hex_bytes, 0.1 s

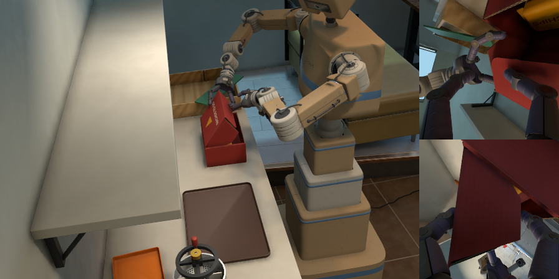R -55 1081 1811, -23 49 -84, 79 60 14, 87, tips 0 -53 146, 0 51 146. L 13 1037 1787, -55 41 73, -66 31 -68, 43, tips 0 30 146, 0 -29 147. Base. Camera 2049, -5 57 82, 100 9 0

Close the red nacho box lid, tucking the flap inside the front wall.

7F480E7EF7C67F1823489800800800800800800800800800800800800A47800800800800800800800800800
